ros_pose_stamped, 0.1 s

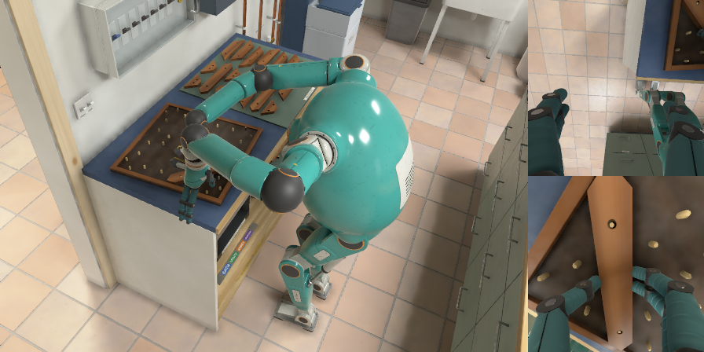R 466 151 32, 0 -2 -100, 77 -64 2, 38, tips 0 -28 145, 12 28 146, -12 28 146. L 301 415 225, 0 -1 -100, 0 -100 1, 126, tips 0 75 145, 12 -74 147, -12 -74 147. Base. Camera -177 1136 1209, 26 -65 -71, -90 -43 6
right_pose: {position: {x: 0.4660, y: 0.1510, z: 0.0317}, orientation: {x: 0.906, y: 0.424, z: -0.003, w: 0.012}}
right_gripper: {position: 0.0384}
right_thumb: {thumb_x: 0.0000, thumb_y: -0.0278, thumb_z: 0.1446}
right_index: {index_x: 0.0115, index_y: 0.0276, index_z: 0.1461}
right_middle: {middle_x: -0.0115, middle_y: 0.0278, middle_z: 0.1462}
left_pose: {position: {x: 0.3010, y: 0.4146, z: 0.2245}, orientation: {x: 1.000, y: 0.000, z: 0.001, w: 0.003}}
left_gripper: {position: 0.1261}
left_thumb: {thumb_x: 0.0000, thumb_y: 0.0751, thumb_z: 0.1454}
left_index: {index_x: 0.0115, index_y: -0.0740, index_z: 0.1466}
left_middle: {middle_x: -0.0115, middle_y: -0.0740, middle_z: 0.1466}
base: {forward: 0.0000, left: 0.0000, turn_left: 0.000}

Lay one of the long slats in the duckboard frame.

right_pose: {position: {x: 0.4658, y: 0.1512, z: 0.0322}, orientation: {x: 0.906, y: 0.424, z: -0.003, w: 0.012}}
right_gripper: {position: 0.0247}
right_thumb: {thumb_x: 0.0000, thumb_y: -0.0243, thumb_z: 0.1436}
right_index: {index_x: 0.0115, index_y: 0.0251, index_z: 0.1456}
right_middle: {middle_x: -0.0115, middle_y: 0.0253, middle_z: 0.1457}
base: {forward: 0.0000, left: -0.0001, turn_left: 0.000}
